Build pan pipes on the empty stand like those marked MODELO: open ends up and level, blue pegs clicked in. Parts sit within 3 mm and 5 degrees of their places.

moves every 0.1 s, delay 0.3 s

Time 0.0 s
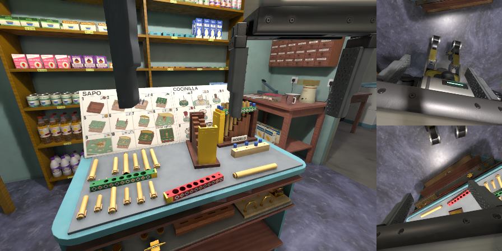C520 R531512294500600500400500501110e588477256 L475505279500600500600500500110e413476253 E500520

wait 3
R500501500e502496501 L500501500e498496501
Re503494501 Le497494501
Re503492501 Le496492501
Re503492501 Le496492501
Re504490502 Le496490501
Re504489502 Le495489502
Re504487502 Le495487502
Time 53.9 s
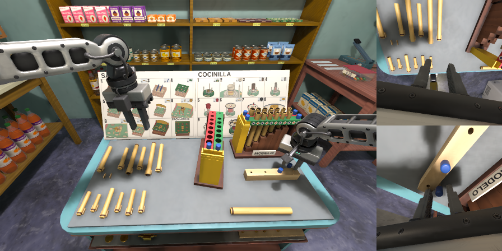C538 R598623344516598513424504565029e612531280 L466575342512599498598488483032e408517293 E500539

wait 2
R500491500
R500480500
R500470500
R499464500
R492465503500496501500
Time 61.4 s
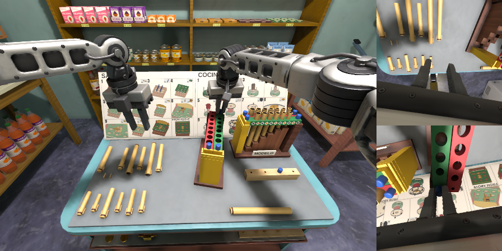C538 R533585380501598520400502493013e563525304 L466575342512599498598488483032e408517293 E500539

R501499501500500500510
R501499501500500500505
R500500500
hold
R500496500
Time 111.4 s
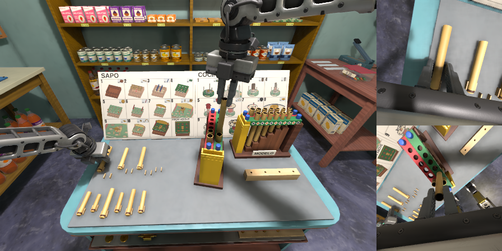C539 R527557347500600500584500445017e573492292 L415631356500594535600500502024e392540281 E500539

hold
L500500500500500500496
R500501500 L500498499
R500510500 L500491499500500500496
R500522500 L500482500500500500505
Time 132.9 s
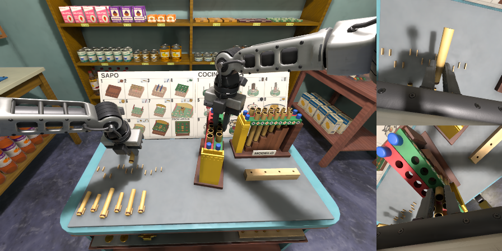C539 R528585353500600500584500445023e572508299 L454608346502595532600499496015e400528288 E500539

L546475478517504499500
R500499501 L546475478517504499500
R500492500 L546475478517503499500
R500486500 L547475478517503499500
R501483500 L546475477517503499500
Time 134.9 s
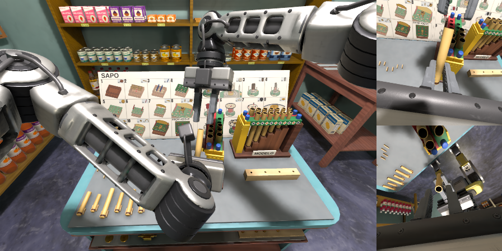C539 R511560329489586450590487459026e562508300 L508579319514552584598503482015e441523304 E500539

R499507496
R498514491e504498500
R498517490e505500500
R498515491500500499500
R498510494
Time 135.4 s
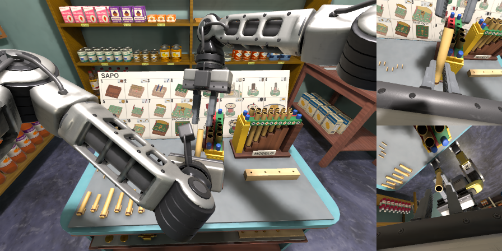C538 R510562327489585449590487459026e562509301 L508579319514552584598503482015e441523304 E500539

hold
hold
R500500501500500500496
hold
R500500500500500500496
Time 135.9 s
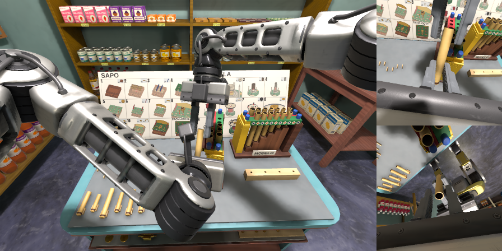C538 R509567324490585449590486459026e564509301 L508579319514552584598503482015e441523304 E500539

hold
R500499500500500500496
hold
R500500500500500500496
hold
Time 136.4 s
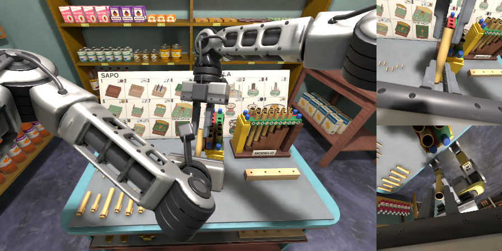C538 R509567324490585448590486459015e564509301 L508578319514552584598503482015e441523304 E500539

R500500500500500500496 L501500499500500500510
R500500500500500500505 L500500500500500500509
L500500500
hold
R500499500 L500500499
R501494501502497501500 L499496493e506490499
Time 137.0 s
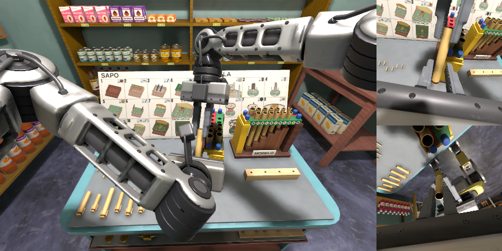C539 R509567324490585449590486459015e564509301 L508579319514552584598503482024e441523304 E500539

R501489502505494501500 L498492487e510481498
R503481504508490501500 L496492485498500500500e507482497
R503475508511487501500 L494496487495499501504e500487498
R504474512513486502500 L486503491489498501500e484493498
R506476515513485502500 L477511494485498501500
R508477520512485501500 L470517496482498501500
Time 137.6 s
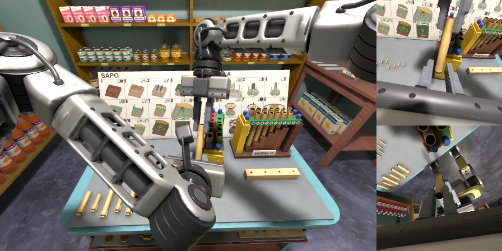C538 R510562325493588454593490466015e564505300 L507576315514553584598502482024e443517303 E500539

R508478523512485501500 L467521499481498501500
R509483526513485502500 L465523501481497501500
R511490528513486502500 L464525502481497501500
R513503533512487502500 L464526503481498501500
R513516536511487501500 L464525503481498501500
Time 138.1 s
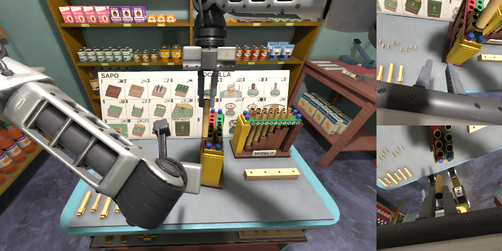C539 R513549335500597475600498492015e563497296 L495583312510574567599500486028e426516300 E500539

R513530534509489501500 L463525503481497502500
R511537529508492501500 L463524503481497502500
R507533518505496501500 L463524503481498501500
R503523507502498500500 L464523503481498501500
R500511501 L464523502481498502500
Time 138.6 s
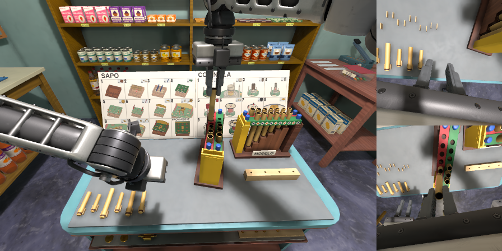C539 R520554352501600496599500516015e564501298 L475596313505593537600498491028e404520291 E500539

L464523502481498502500
L463523502481497501500
L463523502481497501500
L465521502481498501500
L467519502482499501500
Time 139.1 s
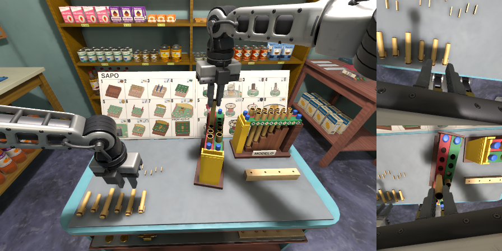C538 R522564357500600500598500521015e566506299 L455609315502600502600498496028e395525284 E500539

L474515502487499501500
L483510501491499501500
L491505500
L497502500499500501500
hold
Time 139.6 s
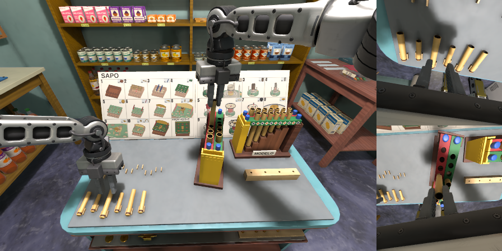C539 R522564357500600500598500521015e566506299 L437620316501595469600499501028e395532284 E500539

hold
R500502500 L500506499
R500503500 L500513498500499500500e502503501
R500505500 L500517496e502505501
R500506500 L500517496e502507501
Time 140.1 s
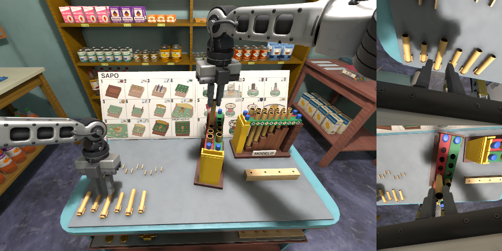C539 R522564357500600500598500521015e566506299 L435621316501594466600500502028e396534285 E500539

L500516497e503507502
L499512498501500500496
L500507498
L500503499500500500496
hold
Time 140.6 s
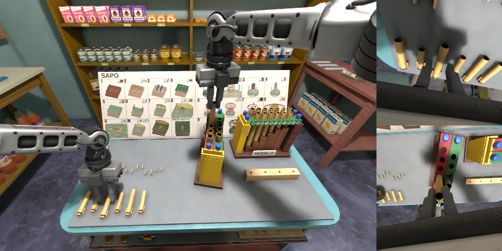C539 R522566357500600500598500521015e566507300 L434629314501594465600500502028e398537286 E500539

L500500500500500500496
hold
L500500500500500500496
hold
L500500500500500500496
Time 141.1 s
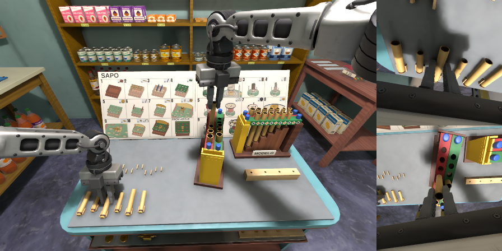C539 R522566357500600500598500521015e566507300 L434631313501594466600500502016e398537286 E500539

hold
L500500500500500500496
L500500500500500500505
R500501500 L500498500
R500507500 L499490500
R501515500 L499482500
R501526500 L500479501501500500500
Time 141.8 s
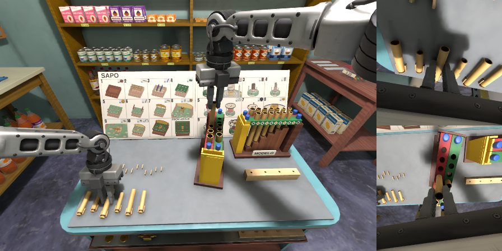C539 R522566357500600500598500521015e566507300 L435631313501594466600500503014e398537286 E500539

R500534500 L502479501502500500500
R500533500 L509477502507501500500
R500525500 L517475503512502500500
R500516500 L527474504516503500500
R500511500500500500510 L534473505518503500500
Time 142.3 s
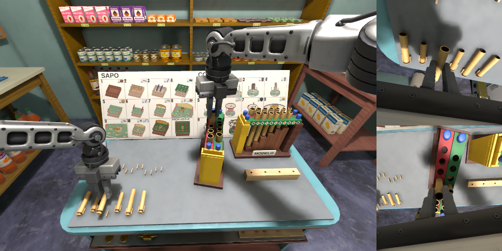C538 R522577357500600500598500521015e566511301 L435623314501595468600500503014e395533284 E500539

R500505500500500500504 L538473506518503500500
L540473506518503499500e510483508
R500500500 L541473506519504499500
L541473505519504500500
L541473505519503500500
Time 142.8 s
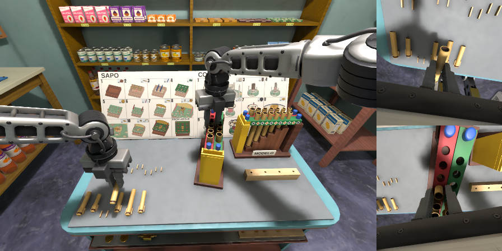C538 R522585357500600500598500521019e566516302 L450608316500600497600500497014e394525283 E500539

R500498500 L541472506519503499500
R500490500 L540472505519503499500
R499482499 L540472505519503499500
R499480498498501501500 L540472505518503500500e537485516
R496481495494501501507 L538473505517503500500e539485513
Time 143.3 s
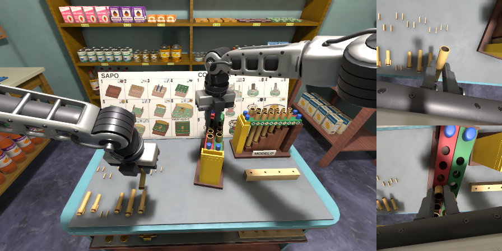C539 R522585357500600500598500521019e566516302 L472594319502595532600501491014e404517290 E500539

R487480485489501502500e486495500 L530479504514502500500
R477480474484502503500 L520486502509502499500
R470482467482503503500 L509492501505501499500
R466485462481503503500
R464486461481503503500
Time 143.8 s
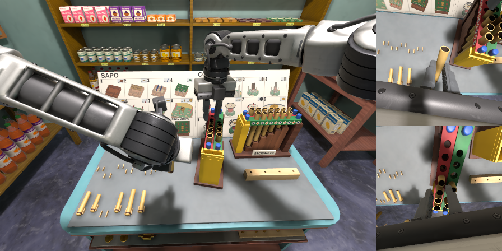C539 R519575353498600491598504519026e564512301 L492579321504580560599505487014e423509298 E500539

R466487462482502504500 L500501500
R473490470485502503500
R482493481490502502500
R491496491495501501500
hold
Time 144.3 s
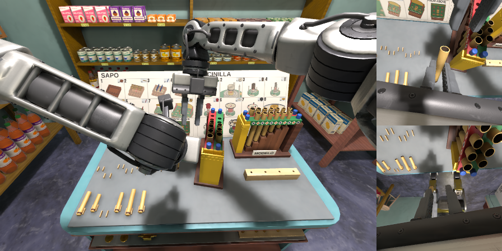C538 R501566334491591459598515511026e554513302 L495577322506577564599504486014e425509298 E500539

hold
hold
hold
R499507496
R498514491499500500500
R498517490
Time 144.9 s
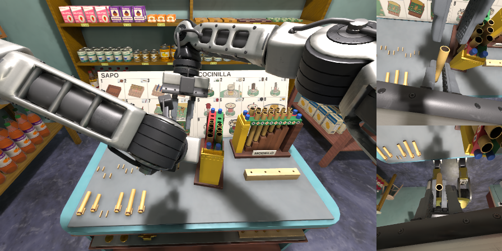C539 R496564329489586450598517508026e551515302 L495577322506577563599504486014e425509298 E500539

R498515491
R499509495
R500503498
hold
R500500500500499499496
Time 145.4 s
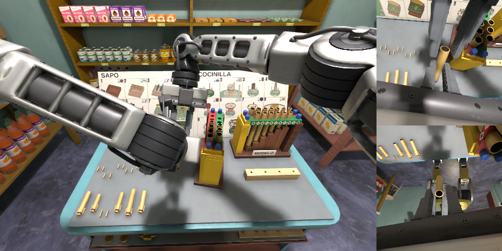C539 R495571325489586450598517508026e554517303 L495577322506577563599504486014e425509298 E500539

hold
R500500500500500500496
R500500500500500500496
hold
R500500500500500500496
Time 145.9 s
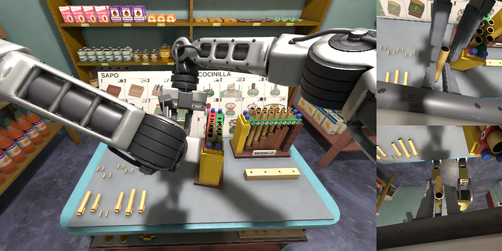C538 R495571324490586450598517509022e553517303 L495577322506577563599504486014e425509298 E500539

hold
R500500500500500500496
hold
R500500500500500500496
R500500500500500500505 L500500500500500500510
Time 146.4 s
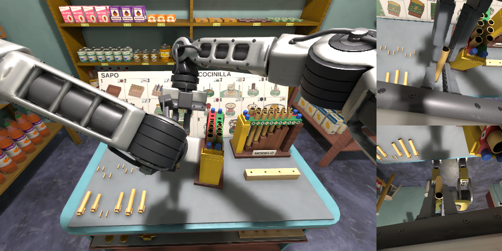C538 R495571324490586450598517508015e554517303 L495577322506577563599504486014e425509298 E500539

hold
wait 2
R500499500500501500500 L500499499
R501491501501503499500 L499493495
R502481504503505498500 L498488490
R508469509506509497500 L496489487497499500500
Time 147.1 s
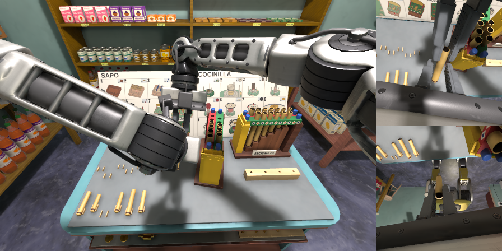C539 R495571324490586450598517509014e554517303 L495577322506577563599504486024e425509298 E500539

R514460516508512495500 L492495487493498500503
R521458522509513494500e509470491 L482511490489497500500
R526462526509513494500e507473491 L473528494485496500500
R530469530510514494500 L467540497484496500500
R533477533510515494500 L466543500484496500500
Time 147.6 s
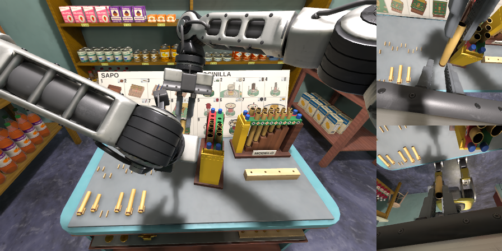C538 R499559328488590458599512497014e557508301 L493573317505580560599504487027e423506297 E500539

R535490535510514494500 L466544500484496500500
R536503536510514493500 L467544500485496500500
R533518533510514493500 L467543500485496500500
R528530528510514494500 L467542500485496500500
R520539520509514494500 L467542500485496500500
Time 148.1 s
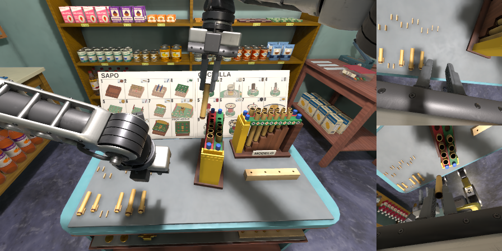C538 R515545345490597479596504472014e561499297 L476593315501594535600501494027e407517292 E500539

R512542512508513495500 L469540500485496500500e491516494
R505534506506508497500 L475530500489497500500e495511497
R501521502503504498500 L484519500493498500500e498508498
R500509500 L492509500e499504499
L498503500499500500500
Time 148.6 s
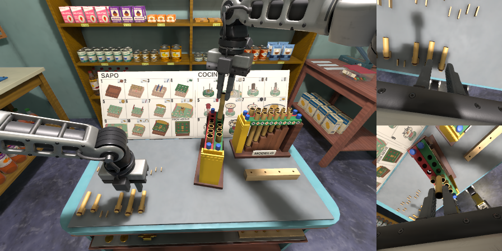C539 R529563358499600498585500447014e569504298 L457618315500600505600500502027e398529287 E500539

L500500500
hold
L500501500
R500501499 L500506500
R500503499 L500513500
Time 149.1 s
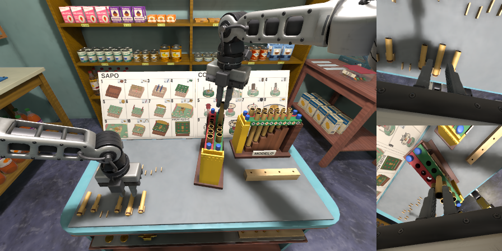C539 R529567358500600500584500445014e568504299 L454622315500600500600500503027e398531287 E500539

R500505500 L500517500
R500506500 L500518500
L500516500
R500501500 L500512500500500500496
L500507500
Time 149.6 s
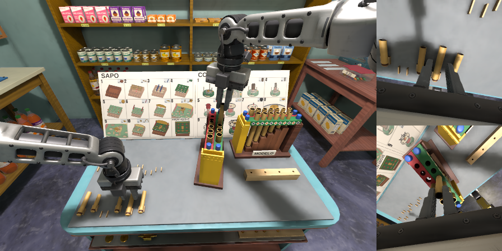C538 R529568358500600500584500445014e569505299 L454628315500600500600500503027e399534288 E500539

L500503500500500500496
hold
L500500500500500500496
hold
L500500500500500500496
